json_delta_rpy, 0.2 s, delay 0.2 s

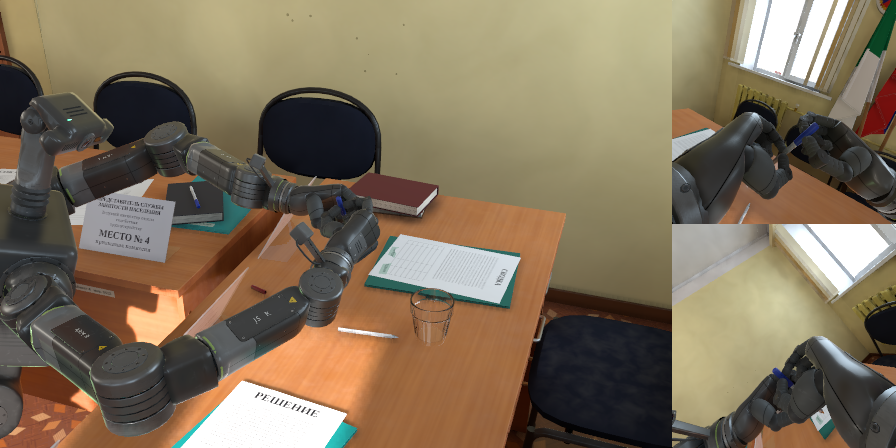R 621 -280 304, 13 99 2, 93 -13 34, 0, tips 18 36 107, 19 56 107, 7 45 63, -11 43 56, -22 42 51. L 639 -287 254, 18 -88 -43, -94 -3 -33, 0, tips 16 -38 105, 19 -52 108, 7 -45 62, -10 -43 56, -22 -42 51. Camera 161 -1347 865, 35 82 -46, 92 -40 -1

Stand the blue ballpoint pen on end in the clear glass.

{"left": {"position": {"x": 2.8, "y": 1.1, "z": -4.7}, "thumb": {"thumb_x": -1.0, "thumb_y": 7.3, "thumb_z": 4.4}, "index": {"index_x": -1.9, "index_y": -6.1, "index_z": 5.4}, "middle": {"middle_x": 0.0, "middle_y": -1.0, "middle_z": -0.9}}}
